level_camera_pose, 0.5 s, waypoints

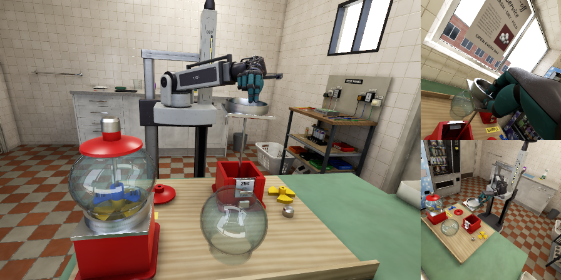R 138 77 632, -9 82 -57, -33 -56 -76, 4, tips 16 39 122, 23 59 122, 6 56 122, -8 29 64, -17 31 56. Base. Camera 401, 2 32 95, 100 -6 0
R535519408491582443467444424004t500500500i500500500m500500500r500500500l500500500 B500500500

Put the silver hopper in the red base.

R537531407492576436463438431000t503526486i498488496m499490494r500500499l500500501
